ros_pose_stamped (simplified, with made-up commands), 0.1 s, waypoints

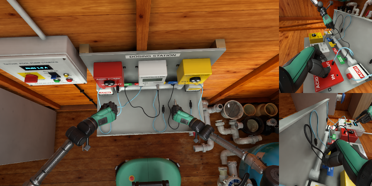R 537 -145 66, 83 6 -55, 0 99 10, 0, tips 14 38 124, 16 56 126, 7 44 67, -10 41 60, -21 40 54. L 520 204 258, 77 0 -63, 0 100 0, 11, tips 15 -28 124, 15 -65 126, 6 -44 74, -10 -40 66, -22 -39 60. Camera 333 77 1156, 26 -2 -97, -4 -100 1
right_pose: {position: {x: 0.5372, y: -0.1446, z: 0.0664}, orientation: {x: 0.022, y: 0.880, z: 0.045, w: 0.473}}
right_gripper: {position: 0.0000}
right_thumb: {thumb_x: 0.0138, thumb_y: 0.0376, thumb_z: 0.1242}
right_index: {index_x: 0.0163, index_y: 0.0564, index_z: 0.1256}
right_middle: {middle_x: 0.0068, middle_y: 0.0439, middle_z: 0.0666}
right_ring: {ring_x: -0.0096, ring_y: 0.0411, ring_z: 0.0597}
right_little: {little_x: -0.0215, little_y: 0.0404, little_z: 0.0543}
left_pose: {position: {x: 0.5201, y: 0.2040, z: 0.2583}, orientation: {x: 0.001, y: 0.904, z: 0.002, w: 0.428}}
left_gripper: {position: 0.0114}
left_thumb: {thumb_x: 0.0154, thumb_y: -0.0282, thumb_z: 0.1242}
left_index: {index_x: 0.0155, index_y: -0.0654, index_z: 0.1255}
left_middle: {middle_x: 0.0064, middle_y: -0.0437, middle_z: 0.0741}
left_ring: {ring_x: -0.0100, ring_y: -0.0404, ring_z: 0.0660}
left_little: {little_x: -0.0215, little_y: -0.0387, little_z: 0.0598}

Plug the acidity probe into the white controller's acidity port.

right_pose: {position: {x: 0.5301, y: -0.1375, z: 0.0982}, orientation: {x: 0.021, y: 0.878, z: 0.047, w: 0.475}}
right_thumb: {thumb_x: 0.0138, thumb_y: 0.0432, thumb_z: 0.1222}
right_index: {index_x: 0.0169, index_y: 0.0523, index_z: 0.1244}
right_middle: {middle_x: 0.0068, middle_y: 0.0438, middle_z: 0.0670}
right_ring: {ring_x: -0.0096, ring_y: 0.0408, ring_z: 0.0601}
right_little: {little_x: -0.0212, little_y: 0.0404, little_z: 0.0543}
left_pose: {position: {x: 0.5201, y: 0.2037, z: 0.2579}, orientation: {x: 0.001, y: 0.904, z: 0.002, w: 0.428}}
left_gripper: {position: 0.0107}
left_thumb: {thumb_x: 0.0157, thumb_y: -0.0285, thumb_z: 0.1242}
left_index: {index_x: 0.0154, index_y: -0.0654, index_z: 0.1256}
left_middle: {middle_x: 0.0064, middle_y: -0.0439, middle_z: 0.0742}
left_ring: {ring_x: -0.0100, ring_y: -0.0404, ring_z: 0.0662}
left_little: {little_x: -0.0206, little_y: -0.0391, little_z: 0.0594}
